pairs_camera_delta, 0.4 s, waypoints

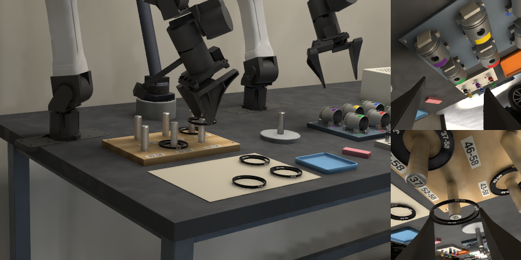R 14 -28 1339, 42 81 41, -41 -24 88, 59. L 348 -123 1575, 25 96 -15, 96 -26 -9, 75. Camera 361, 5 -97 -24

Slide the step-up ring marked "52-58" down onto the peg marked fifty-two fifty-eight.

R: position x=-4 y=+35 z=+9 rotation rx=+0.1 ry=-0.1 rz=+0.2 grip=-4 | L: position x=+0 y=+0 z=+0
